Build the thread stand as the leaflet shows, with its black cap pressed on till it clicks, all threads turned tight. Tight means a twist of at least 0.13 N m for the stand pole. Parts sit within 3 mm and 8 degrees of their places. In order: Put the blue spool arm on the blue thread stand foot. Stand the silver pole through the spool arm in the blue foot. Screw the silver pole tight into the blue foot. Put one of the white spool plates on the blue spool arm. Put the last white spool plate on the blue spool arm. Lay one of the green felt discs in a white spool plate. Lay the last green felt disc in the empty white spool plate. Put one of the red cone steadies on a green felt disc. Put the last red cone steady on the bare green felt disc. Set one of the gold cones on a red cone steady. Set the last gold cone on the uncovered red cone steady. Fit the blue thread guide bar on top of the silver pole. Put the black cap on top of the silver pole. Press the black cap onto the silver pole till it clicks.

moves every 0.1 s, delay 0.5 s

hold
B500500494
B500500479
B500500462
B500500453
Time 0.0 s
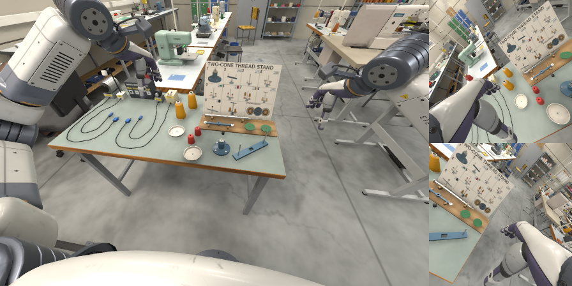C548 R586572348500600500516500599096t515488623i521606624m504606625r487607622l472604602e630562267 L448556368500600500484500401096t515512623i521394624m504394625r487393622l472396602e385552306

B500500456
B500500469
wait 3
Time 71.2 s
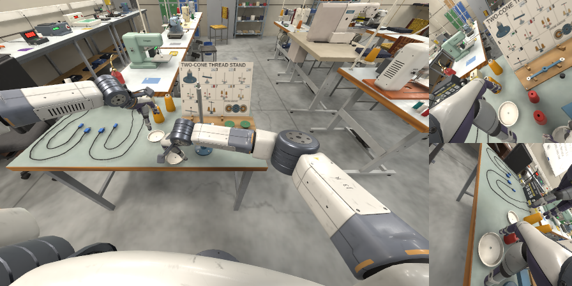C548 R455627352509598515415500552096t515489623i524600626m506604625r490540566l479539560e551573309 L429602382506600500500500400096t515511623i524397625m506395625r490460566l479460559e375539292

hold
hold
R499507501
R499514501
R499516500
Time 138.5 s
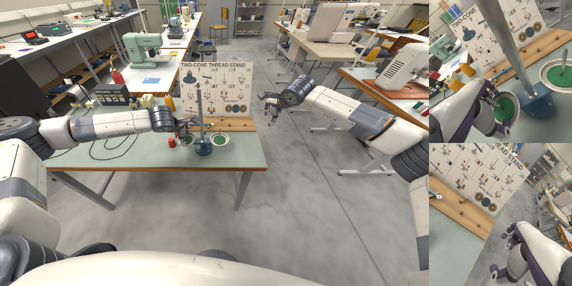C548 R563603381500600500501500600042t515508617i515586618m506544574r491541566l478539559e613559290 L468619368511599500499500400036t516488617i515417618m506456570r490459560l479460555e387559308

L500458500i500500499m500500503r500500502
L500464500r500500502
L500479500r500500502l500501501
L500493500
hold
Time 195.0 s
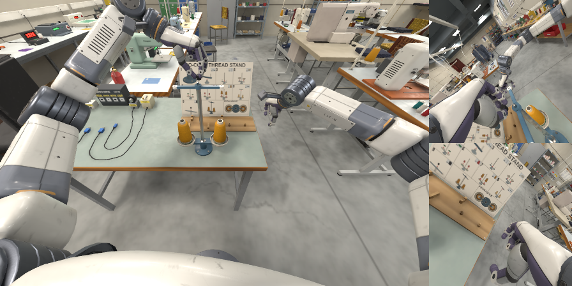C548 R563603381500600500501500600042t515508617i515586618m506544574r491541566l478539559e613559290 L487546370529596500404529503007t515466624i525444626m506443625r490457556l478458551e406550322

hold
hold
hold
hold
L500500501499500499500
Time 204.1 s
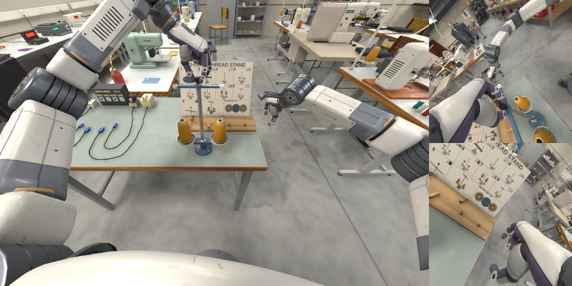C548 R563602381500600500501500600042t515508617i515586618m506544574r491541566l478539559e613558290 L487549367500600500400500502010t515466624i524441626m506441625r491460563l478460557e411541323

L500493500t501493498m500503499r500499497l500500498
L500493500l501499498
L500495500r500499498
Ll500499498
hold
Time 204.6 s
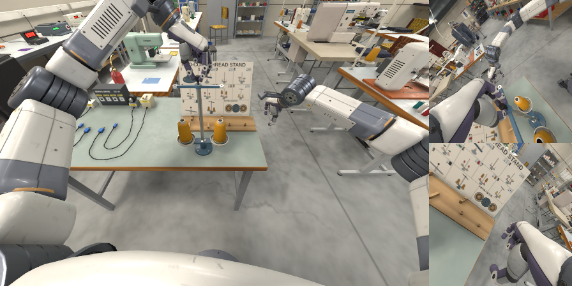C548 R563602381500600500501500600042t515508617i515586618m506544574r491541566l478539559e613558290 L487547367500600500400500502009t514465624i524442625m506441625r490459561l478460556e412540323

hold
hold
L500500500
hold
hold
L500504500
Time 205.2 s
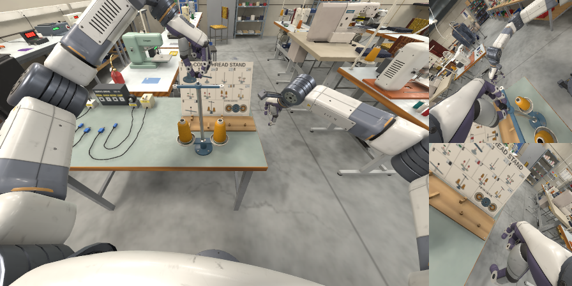C548 R563602381500600500501500600042t515508617i515586618m506544574r491541566l478539559e613558290 L487545367500600500400500502009t514465624i524442625m507441625r490458559l478459553e413539324

L499508500
L499509500
L499507500
L500507500
L500507500
L500505500
L500503500t502496499
Ll501500501
Li499503500
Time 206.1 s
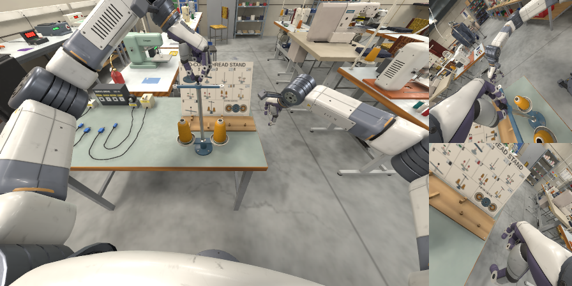C548 R563602381500600500501500600042t515508617i515586618m506544574r491541566l478539559e613558290 L487548367500600500400500502009t514465624i524442625m507441625r490458559l478459553e411541323

Lr500501501
hold
Lt501496499i499503499m500502499
Lt500499500i500501500m500501500r500499500
Lt500501500i500499500m500499500r500499499
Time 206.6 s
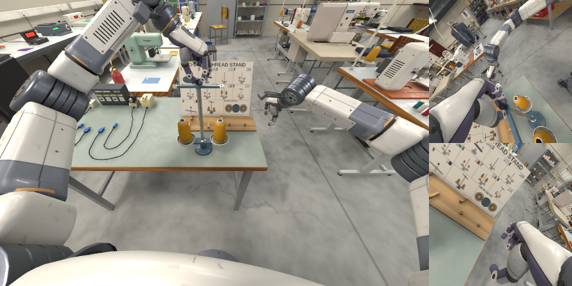C548 R563602381500600500501500600042t515508617i515586618m506544574r491541566l478539559e613558290 L487550367500600500400500502009t515465624i524442625m507441625r490458559l479459553e411543323

Lt500503500i500497500m500496500
Lt500503500i500496500
hold
Li500497500r500501503l500501502
Li500499499r500502503
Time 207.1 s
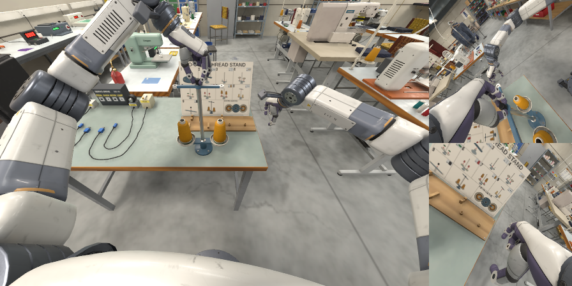C548 R563602381500600500501500600042t515508617i515586618m506544574r491541566l478539559e613558290 L487550367500600500400500502010t515466624i524441626m507441625r490458559l479459553e411542323

L500499500r500502504
L500495500r500501503l500500502
L500490500498500500500t500495500i500504500m500505500r500500504l500501504
L500490500492500500500
L500493500485500500500t500495500i500504500m500505500
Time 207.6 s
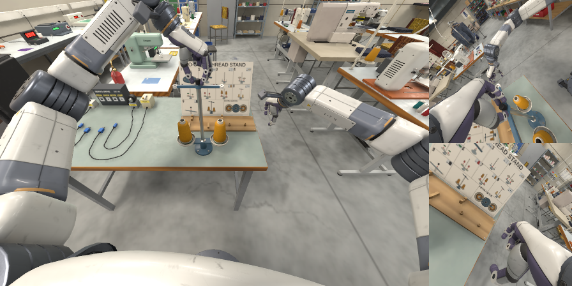C548 R563602381500600500501500600042t515508617i515586618m506544574r491541566l478539559e613558290 L487550367500600500400500502017t515469624i524437626m507437625r490459560l479460555e411543323

L499496501482500500500t500495500i500505500m500505500
L499496502481500500500t500496500m500505500
L498496501481500501500t500495500i499505500m499500500
L498496500482500501500t500495500i499505500e519493505
L499500500489500500500i500505500m500498500
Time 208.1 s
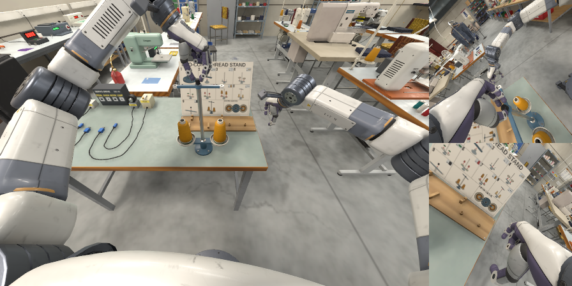C548 R563602381500600500502500600042t515508617i515586618m506544574r491541566l478539559e613558290 L487547366500600493400501502009t515465624i524440625m507441625r490460566l478461559e415540325

L500503500496500500500t501486495i499506498m500509497r500500499l501500499
L500506500t504468482i496515492m499519490r500500497l501499498
L500506500t506462476i495518490m498521488l501499497
L500506500t505472484i496514492m499515492r500500497
L499508501t503483490i498510495m499509496r500500497l500500498
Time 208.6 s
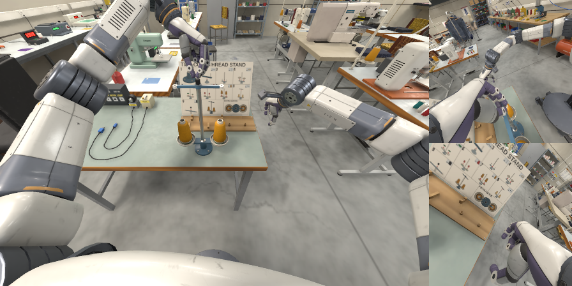C548 R563603381500600500502500600042t515508617i515586618m506544574r491541566l478539559e613558290 L486545365500592461400500501000t515458625i524447626m506443626r490460566l478461559e424539327

Lt502491495i501507497m499505499r500500497l500500498
Lt501499499i504504500m500500502r500500497l500500498
Lt500504501i501500501m501496504r500500497l500499498
Lt499503500l500499498
L500507501r499499499
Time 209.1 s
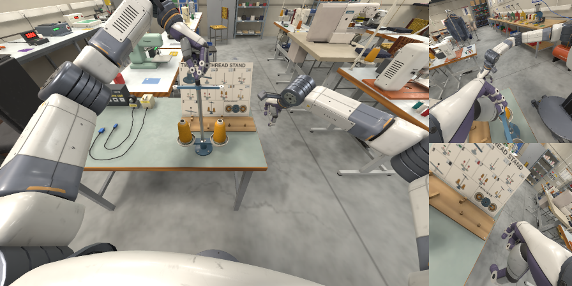C548 R563603381500600500501500600042t515508617i515586618m506544574r491541566l478539559e613559290 L487546365500592460400501502000t514451622i520446625m505449623r490460563l479460556e424540328

L500509501m500495503r499498500l500500501
L501512501t499500500r500499501
L501514502r500500502
L501516502m499492505
L501516502l501501501
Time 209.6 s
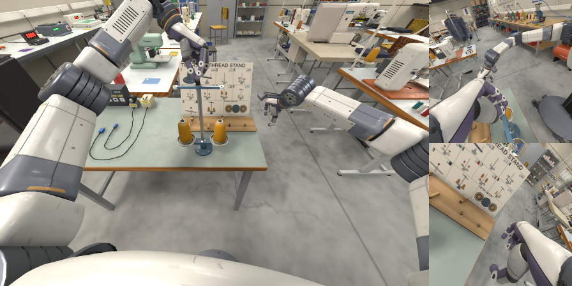C548 R563603381500600500501500600042t515508617i515586618m506544574r491541566l478539559e613559290 L487547366500592460400501501000t516456622i524447626m505452622r490460558l479459553e424540328

L500517502t499499499i500501499
L500516502
Lt500489496i498505498m499493507
Lt503469484i496515493m499502502
Lt507454467i493524486m498510496r500499499l500499499
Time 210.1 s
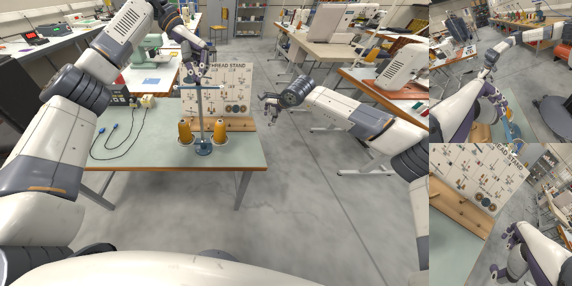C548 R563603381500600500502500600042t515508617i515586618m506544574r491541566l478539559e613559291 L487548366501592461400501501000t516458623i524447626m505456618r490459560l478459554e423541328

Lt507456465i492526485r500499498l500499498
Lt507473477i493519489m497502501r500499497
L499508500t506481484i495516490m499501501l500499498
Lr500499498l500499498
Lt506480483i495517489m500502501r500499498
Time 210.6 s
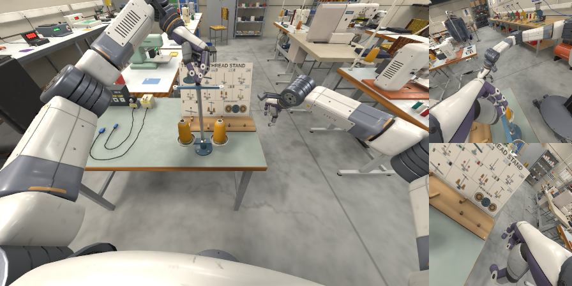C548 R563603381500600500501500600042t515508617i515586618m506544574r491541566l478539559e613559291 L487549366500592461400501502000t517448619i526449625m506463614r490459560l479460555e423542328

hold
hold
Lt505483486i496514491m499500501r499499498l500499499
Lt503488492i498511493m499497503l500499498
L499506500t502494497i499508495m499494505r500499498
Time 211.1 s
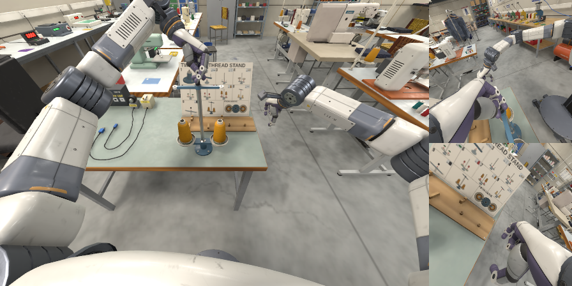C548 R563603381500600500501500600042t515508617i515586618m506544574r491541566l478539559e613559290 L487550366500592460400501501000t516432611i522456621m504467611r490457557l478458552e423542328

L499502500t500500502i501505497m499491507r500499498l500499498
L499496501t499508507i503502498m500488509r500499498
L500488501t498515510i504499499m498486509r500499498l500499498
L501483500t497521511i503493502m496486508
L501481499t497519509i503492503m498490505r500500502l501501502
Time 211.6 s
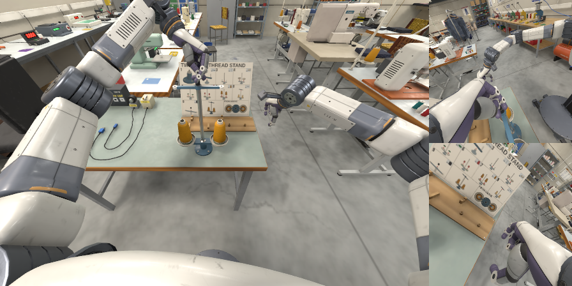C548 R563603381500600500501500600042t515508617i515586618m506544574r491541566l478539559e613559290 L487550366500592460400501501000t515432612i521455621m503467612r490456555l478457550e423542328

L500484499501500498500t498515505i501495501l501502503
L499491500505499494500t497521505i502489502m500487503r500501503l502503506
L497496502509498491500t498528505i503479502m500475503r500502505l501503506e479506495
L497498501511498489500t498531504i502474502m500472502r500502507l501502508e474510493
L498498500511498488500t499524500i499481500m501481500
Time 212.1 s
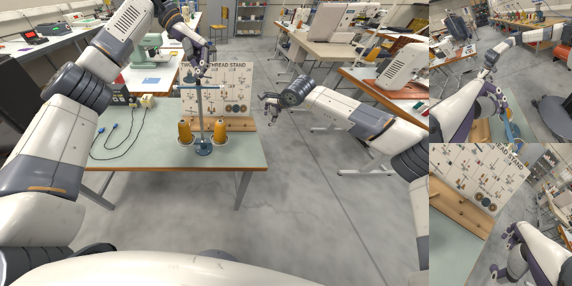C548 R563603381500600500501500600042t515508617i515586618m506544574r491541566l478539559e613558290 L487545366500591459400500501000t514444621i526452621m503453621r490456553l477456547e426538328

L498499500511498488500t500515499m501491500l500501504
L498499501511498488500t501508498i497497500m502497500r500500502l500500502
L498499501511498489500i498499501r500500502l500500501
L498499501509498491500t501501499i498500501r500500502
L499500500505499494500m501500501r500500502
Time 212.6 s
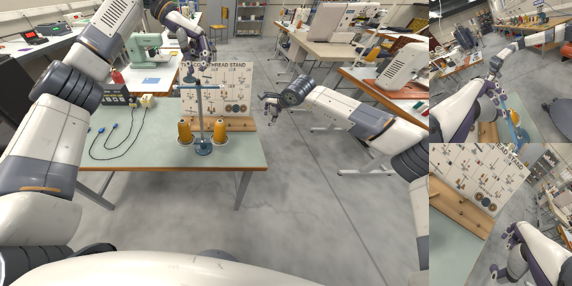C548 R563602381500600500501500600042t515508617i515586618m506544574r491541566l478539559e613558290 L487541366511595470401512500027t513471627i529430624m503429624r490459560l479460556e419539326

Lt501500500
Lr500501501
Lt501500499i499500501m501500500
Lt503499499i499498501
L500500500t525487499i500486500m501492502r500500502
